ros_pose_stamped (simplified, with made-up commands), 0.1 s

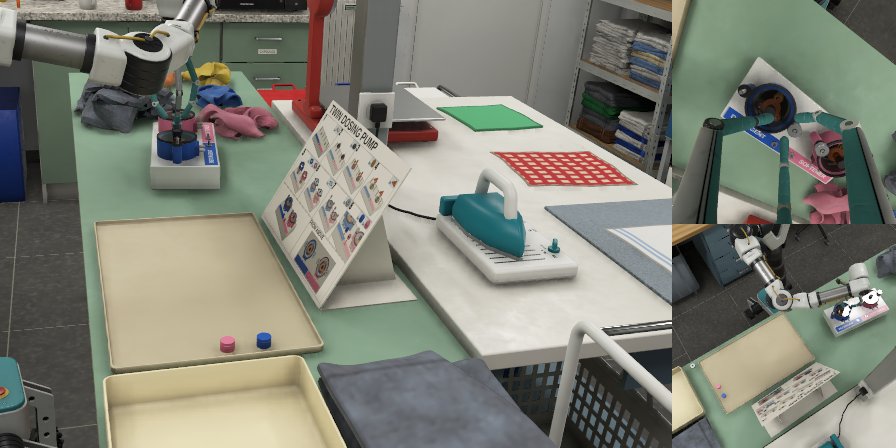R 553 63 149, 0 1 -100, 13 99 1, 37, tips 0 -25 199, 22 12 199, -21 13 200. Base. Camera 24 -1851 752, 42 82 -40, 90 -43 7
pose: {position: {x: 0.5525, y: 0.0630, z: 0.1485}, orientation: {x: 0.064, y: 0.998, z: 0.003, w: 0.000}}
gripper: {position: 0.0371}
thumb: {thumb_x: 0.0000, thumb_y: -0.0248, thumb_z: 0.1992}
index: {index_x: 0.0218, index_y: 0.0125, index_z: 0.1990}
middle: {middle_x: -0.0214, middle_y: 0.0129, middle_z: 0.1996}
base: {forward: 0.0000, left: 0.0000, turn_left: 0.000}

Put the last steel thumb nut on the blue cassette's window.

pose: {position: {x: 0.5292, y: 0.0013, z: 0.1535}, orientation: {x: 0.003, y: 1.000, z: 0.004, w: 0.000}}
gripper: {position: 0.0370}
thumb: {thumb_x: 0.0000, thumb_y: -0.0240, thumb_z: 0.1999}
index: {index_x: 0.0218, index_y: 0.0125, index_z: 0.1989}
middle: {middle_x: -0.0213, middle_y: 0.0121, middle_z: 0.1996}
